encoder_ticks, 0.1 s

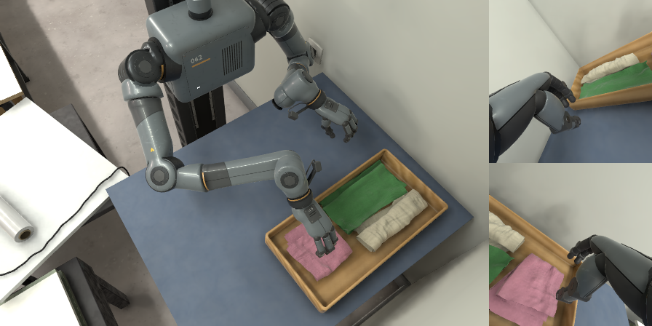R joints 51 26 -47 93 21 -80 57, 674 -21 953, 11 2 -99, 99 4 11, 67, tips 16 5 124, 27 89 125, 6 89 125, -16 88 121. L joints -3 33 -32 141 -27 -100 66, 450 244 944, 27 17 -95, -79 -53 -31, 29, tips 16 -24 124, 26 -70 125, 6 -70 125, -15 -70 121. Torso joints 631. Base. Camera 863 -362 1938, -43 26 -87, 54 84 -1
2631,2342,1513,3101,2282,1139,2691,67,16,5,124,27,89,125,6,89,125,-16,88,121,2019,2424,1686,3648,1744,912,2794,29,16,-24,124,26,-70,125,6,-70,125,-15,-70,121,631,0,0,2048

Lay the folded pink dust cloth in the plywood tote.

2607,2372,1512,3171,2276,1112,2710,72,16,3,124,27,91,125,6,91,125,-16,91,121,2019,2424,1685,3648,1744,911,2794,29,17,-25,124,26,-70,125,6,-70,125,-15,-70,121,631,0,0,2048
